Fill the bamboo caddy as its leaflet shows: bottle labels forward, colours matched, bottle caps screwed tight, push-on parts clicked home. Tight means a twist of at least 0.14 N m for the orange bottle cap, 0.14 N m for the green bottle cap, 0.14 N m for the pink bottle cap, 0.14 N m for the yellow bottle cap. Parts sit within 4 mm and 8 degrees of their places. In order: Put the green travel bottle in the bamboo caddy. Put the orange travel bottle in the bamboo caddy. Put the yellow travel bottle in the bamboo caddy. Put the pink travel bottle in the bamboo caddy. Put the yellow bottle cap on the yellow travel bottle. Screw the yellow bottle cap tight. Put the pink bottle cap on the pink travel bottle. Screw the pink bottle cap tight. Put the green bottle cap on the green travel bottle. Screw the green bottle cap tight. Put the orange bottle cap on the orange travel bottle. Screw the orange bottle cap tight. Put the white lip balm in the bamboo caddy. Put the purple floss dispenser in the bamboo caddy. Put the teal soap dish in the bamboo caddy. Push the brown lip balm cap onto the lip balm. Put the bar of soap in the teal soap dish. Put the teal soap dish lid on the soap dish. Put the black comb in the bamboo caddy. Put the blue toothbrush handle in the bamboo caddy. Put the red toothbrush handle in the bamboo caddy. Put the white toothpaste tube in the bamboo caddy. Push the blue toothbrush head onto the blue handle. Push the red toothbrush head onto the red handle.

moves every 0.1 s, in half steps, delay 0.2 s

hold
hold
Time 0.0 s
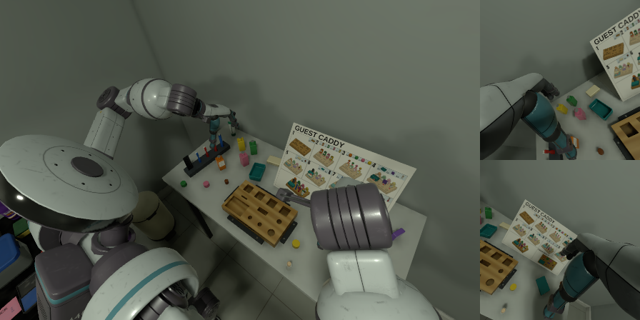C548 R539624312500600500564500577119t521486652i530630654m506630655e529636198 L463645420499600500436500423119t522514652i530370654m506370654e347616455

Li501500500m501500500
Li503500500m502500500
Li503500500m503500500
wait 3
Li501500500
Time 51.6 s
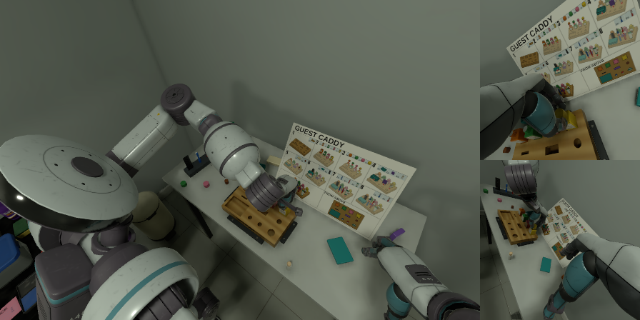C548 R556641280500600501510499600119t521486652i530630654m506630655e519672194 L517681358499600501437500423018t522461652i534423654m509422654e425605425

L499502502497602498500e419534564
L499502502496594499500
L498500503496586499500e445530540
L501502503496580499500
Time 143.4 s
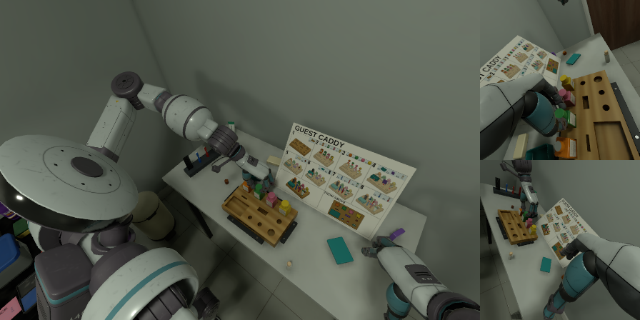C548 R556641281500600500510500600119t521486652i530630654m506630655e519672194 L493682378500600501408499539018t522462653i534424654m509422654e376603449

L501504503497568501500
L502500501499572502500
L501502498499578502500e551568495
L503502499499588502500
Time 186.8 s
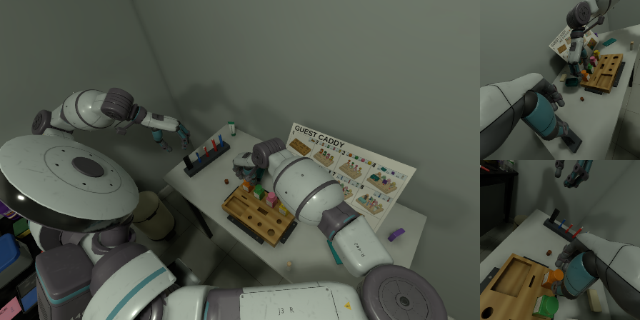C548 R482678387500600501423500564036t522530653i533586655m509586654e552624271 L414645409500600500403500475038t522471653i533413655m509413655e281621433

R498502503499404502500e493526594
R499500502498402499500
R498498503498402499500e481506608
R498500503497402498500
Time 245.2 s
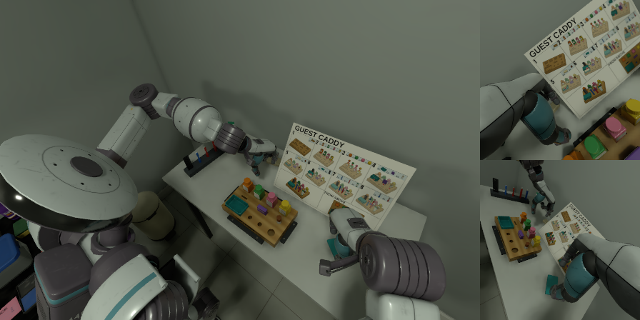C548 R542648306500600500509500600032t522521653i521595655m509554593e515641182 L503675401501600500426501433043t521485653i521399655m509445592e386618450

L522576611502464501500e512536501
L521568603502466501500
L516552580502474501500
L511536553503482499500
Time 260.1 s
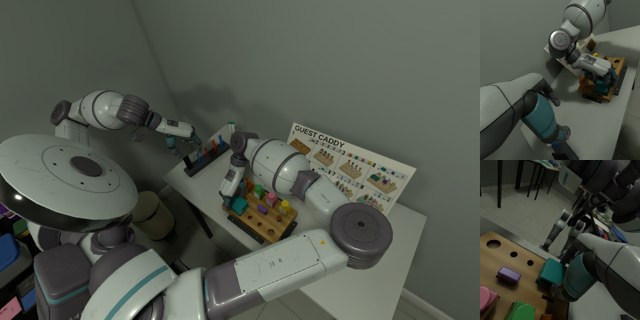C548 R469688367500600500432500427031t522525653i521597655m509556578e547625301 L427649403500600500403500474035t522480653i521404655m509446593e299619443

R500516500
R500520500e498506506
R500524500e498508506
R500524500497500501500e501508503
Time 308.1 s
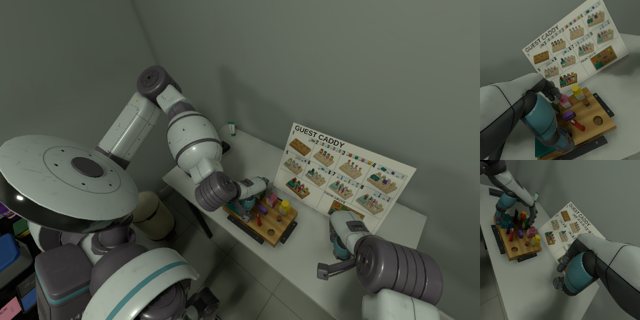C548 R542650306500600501510499600004t521541653i524576655m509554593e500603175 L490670356501600502437502422094t521498653i534386655m509381654e412590428

L481494590500492500500t500489500i500510500m500511500e424510546
L482494592500492500500t500489500i500510500m500511500e424510543
L482492592500492500500t500490500i500511500m500511500e425508537
L482492592500492500500t500491500i500511500m500511500e426508532
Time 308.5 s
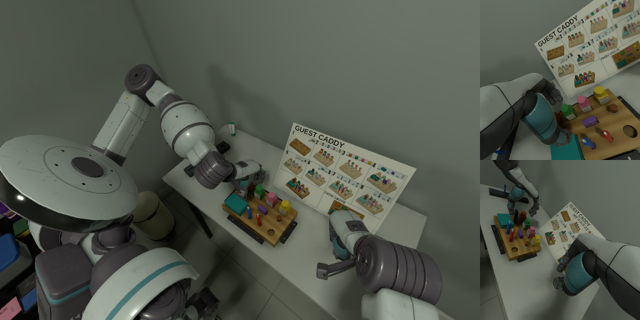C548 R542650306500600501510499600004t521541653i524576655m509554593e500603175 L486669372501600501441501419070t521486653i534397655m509393654e401591436

L481494590500492500500t500491500i500511500m500511500e424510531
L482494589500492500500t500492500i500506500m500510500e429514527
L482496589500492500500t500492500i500505500m500510500e431514524
L482498592502492501500t500498500i500504500m500505500e436514520
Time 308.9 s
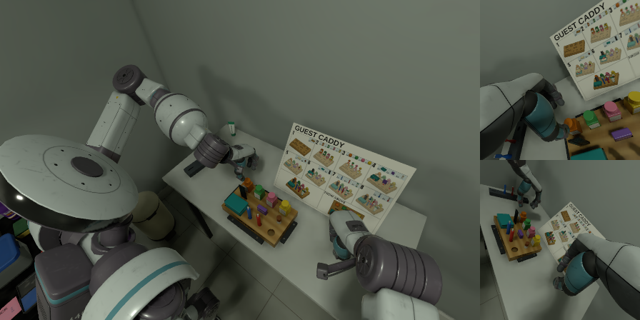C548 R542650306501600501510499600004t521541653i524576655m509554593e500603175 L482667392501600500446501416042t521473653i534412655m509409654e381594444

L481498593502492501500t500497500m500504500e435514519
L482498592500492500500m500501500e436516517
L481500590500492500500t500499500e441516513
L481500590500492500500t500499500i500501500m500501500e445516511
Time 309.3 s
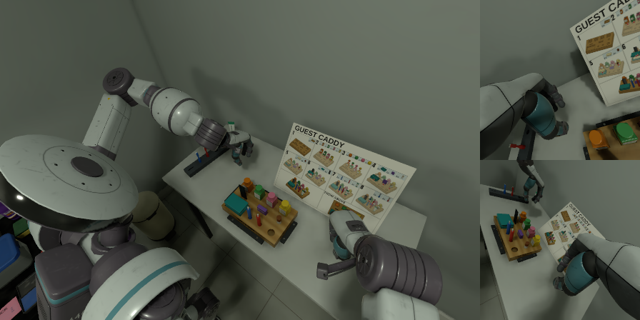C548 R542650306500600501510499600004t521541653i524576655m509554593e500603175 L478667411500600500451500413033t521469653i534416655m509415654e368597449

L481500590500492500500e446516510
L484500590501492498500e450514507
L484502590503492499500
L481504590502492501500i500499500
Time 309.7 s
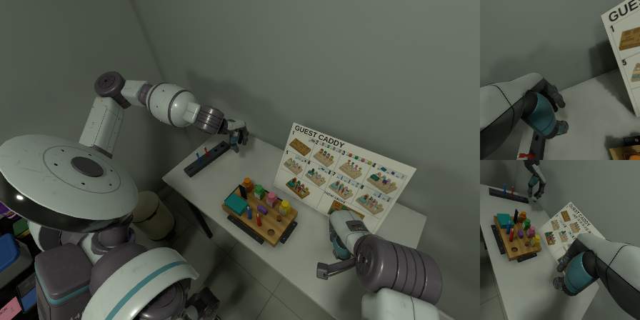C548 R542650306500600501510499600004t521541653i524576655m509554593e500604175 L474667430500600500456500410031t521468653i534417655m509416654e356600451

L481510590500492500500
L481512590500492500500e463516505
L482514589500492500500e466516504
L484514590501492498500e472516503
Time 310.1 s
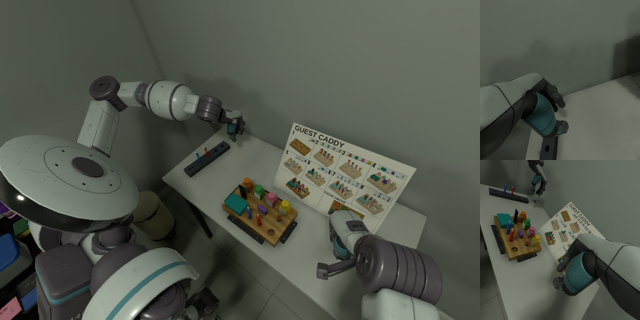C548 R542649306501600501510499600004t521541653i524576655m509554593e500603175 L470669448499600500461499408032t521468653i534416655m509416654e348604452

L482520589501492498500e473522504
L482516589503492499500e479518503
L482516589502492501500e482514502
L482516589500492500500m500499500e484512502
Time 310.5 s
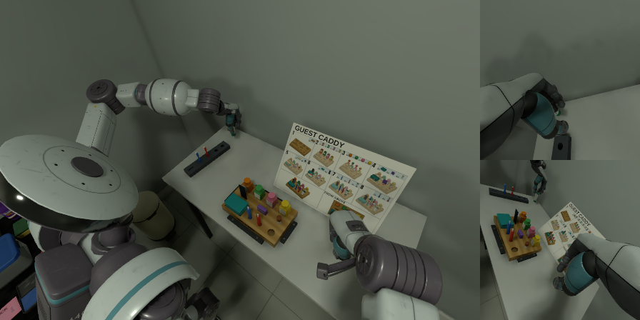C548 R542650306501600501510499600004t521541653i524576655m509554593e500603175 L467672466499600500466499406032t521468653i534416655m509416654e343608453

L484514585500494500500
L484516578501494498500
L486512560503494499500
L491506539
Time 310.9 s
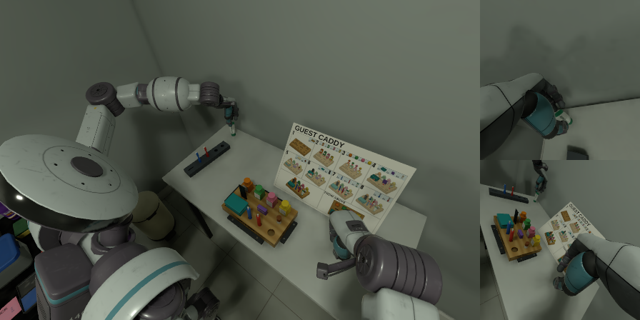C548 R542650306501600501510499600004t521541653i524576655m509554593e500603175 L463675484499600499471499404032t521468653i534416655m509416654e340611453

L496502517
hold
L500500500
hold
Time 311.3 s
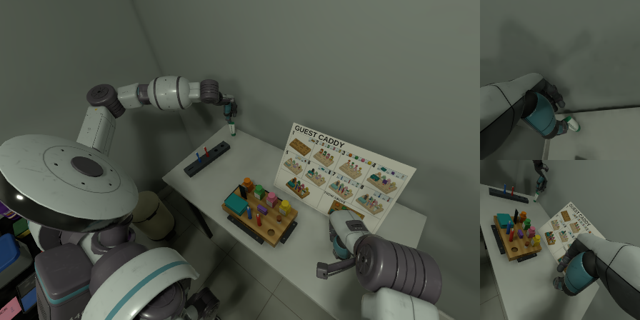C548 R542650306501600501510499600004t521541653i524576655m509554593e500603175 L462676489499600500472500404032t521468653i534416655m509415654e340612453

L500502500t500498500i500502500m500501500
L498510499500496500500t500495500i500505500m500505500
L497522501498492499500t500495500i500505500
L497540501498492499500t500495500i500505500m500505500e503510502
L499550502t500496500i500505500m500505500e505514503
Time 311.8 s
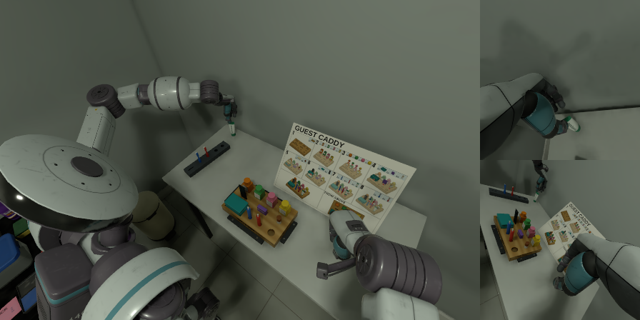C548 R542650306501600501510499600004t521541653i524576655m509554593e500603175 L462677489499600500474500403026t521465653i534419655m509418654e340613454

L500546500t500496500i500505500m500505500e505516503
L500534500t500496500i500506500m500505500e503510502
L500520500t500495500i500506500m500505500e502506501
Lt500495500i500506500m500505500
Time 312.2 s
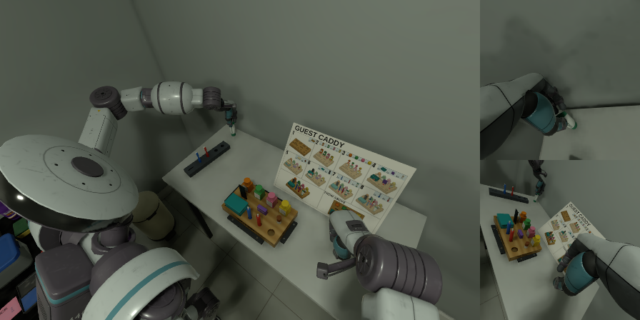C548 R542649306501600501510499600004t521541653i524576655m509554593e500603175 L462685489499600499477499403016t522461653i534424655m509424654e341615454

Lt500495500i500506500m500505500
L500500500t500498499i500502499m500501499
Lt500492497i499503498m500502498
Lt501487495i498505497m500504497
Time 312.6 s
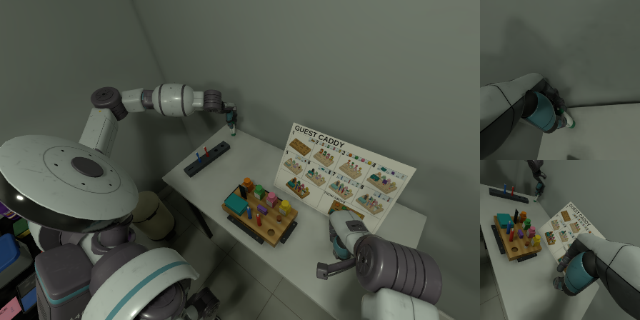C548 R542650306501600501510499600004t521541653i524576655m509554593e500603175 L462688489499600499477499403007t522457654i534430655m509429655e341616454

Lt501486496m500505498
L499498497i499507498
L501486491m499506498
L504470483
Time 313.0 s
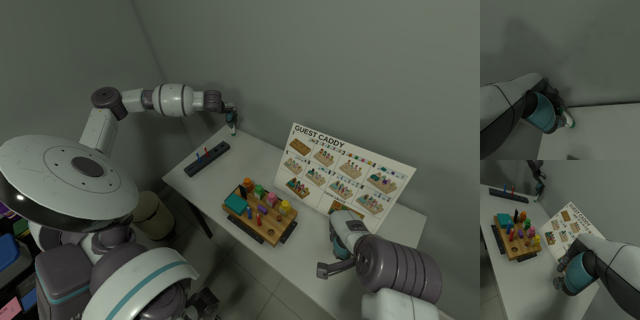C548 R542650306501600501510499600004t521541653i524576655m509554593e500603175 L462688489499600499477499403005t521455653i533430654m509429654e341616454

L513446458500504500500
L519426431500506500500e507460493
L523414412502508501500
L526410402502508501500
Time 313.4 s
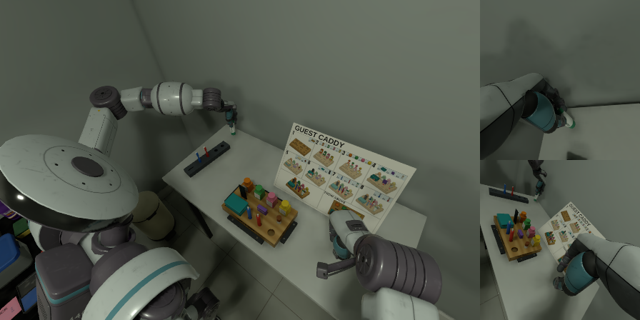C548 R542650306501600500510500600004t521541653i524576655m509554593e500603175 L463680483500600499475499403005t521456653i534431655m509429654e341612454

L528418396499510502500e527452489
L529428395497510501500e532452488
L530450386499510502500e538460489
L534472376499510502500e549470492
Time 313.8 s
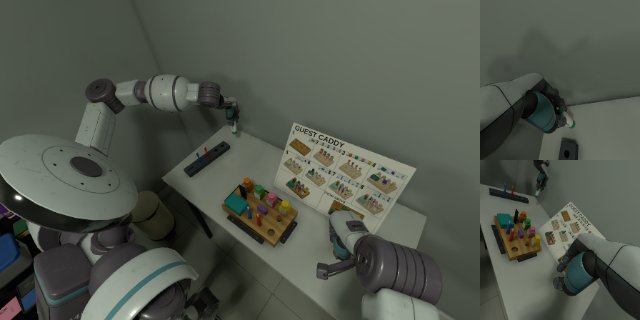C548 R542650306500600500510500600004t521541653i524576655m509554593e500603175 L468663463500600500469500405005t521456653i534431655m509429654e346602451

L536490370499512502500e559474491
L537496368499512502500e564474490
L535500367499512502500e571474487
L535500367497512501500e579476483
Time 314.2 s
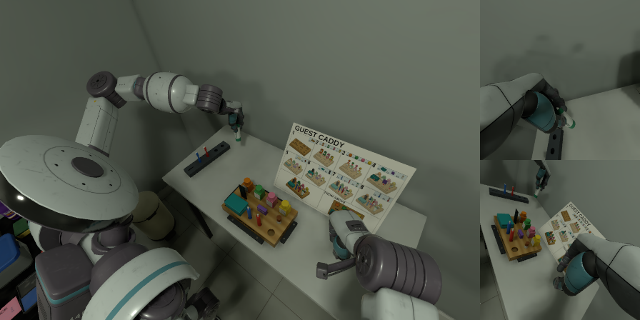C548 R542649306501600500510500600004t521541653i524576655m509554593e500603175 L475658438500600501462500407005t521456653i534431655m509429654e357596449

L535502367497512501500e581474479
L535500367498512499500e587476474
L535500367500512500500e592476470
L535500367499512502500e594478467
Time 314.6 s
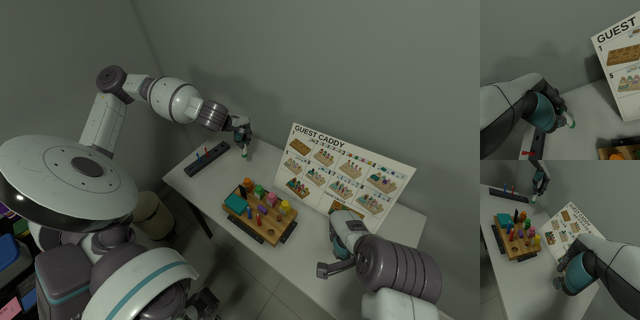C548 R542649306501600500510500600004t521541653i524576655m509554593e500603175 L481658415499600500455500410005t521456653i534431655m509429654e369592447

L537498368499512502500e600478458
L535500367497512501500t502488496e599480453
L535500367498512499500e599478445
L534500369498512499500e596482442
